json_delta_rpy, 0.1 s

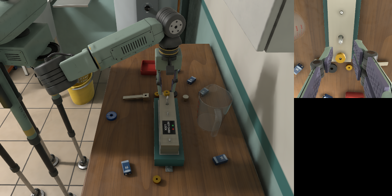R 728 -113 172, 0 0 -100, -99 -11 0, 36. Base. Camera 730 -742 702, -9 73 -68, 99 10 -2

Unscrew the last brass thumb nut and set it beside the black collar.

{"arm": {"position": {"x": 1.0, "y": 13.2, "z": -10.1}, "rotation": {"roll": -0.1, "pitch": -0.2, "yaw": -9.9}}}
